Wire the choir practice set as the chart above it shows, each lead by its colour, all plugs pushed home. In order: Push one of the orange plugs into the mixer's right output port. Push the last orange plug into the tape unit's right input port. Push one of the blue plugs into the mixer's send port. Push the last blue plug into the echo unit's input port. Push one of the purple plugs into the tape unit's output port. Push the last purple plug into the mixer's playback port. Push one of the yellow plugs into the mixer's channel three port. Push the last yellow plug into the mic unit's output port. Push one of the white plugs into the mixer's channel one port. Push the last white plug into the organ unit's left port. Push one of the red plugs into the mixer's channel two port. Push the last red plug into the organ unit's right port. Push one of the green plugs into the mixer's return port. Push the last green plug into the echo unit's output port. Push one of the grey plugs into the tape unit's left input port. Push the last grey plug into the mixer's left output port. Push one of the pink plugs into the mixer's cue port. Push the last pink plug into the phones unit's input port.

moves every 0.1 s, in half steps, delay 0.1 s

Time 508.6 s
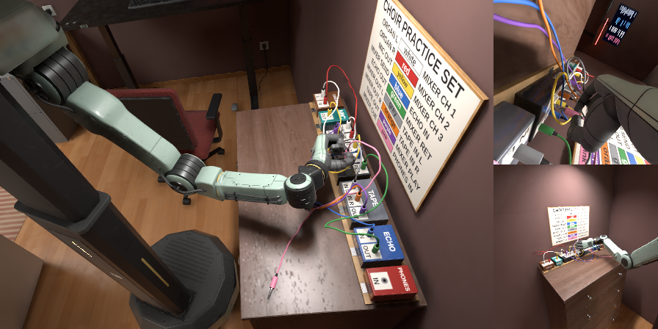C549 R558670403593524528471498596000t523544628i525569630m508554575r487551568e435662388

R500510500
R500506500
hold
hold
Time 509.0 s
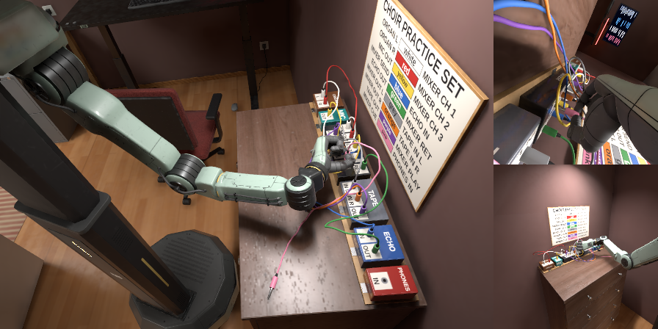C549 R558672403593524528471498596000t523544628i525569630m508554575r487551568e435662388

hold
R500506500
R500510500
R498510499
R498510499
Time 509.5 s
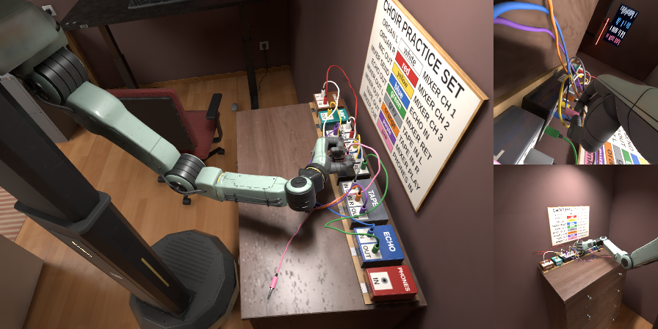C549 R558673403593524528471498596000t523544628i525569630m508554575r487551568e435663388

R500510500
R500512500
R500514500
R500514500
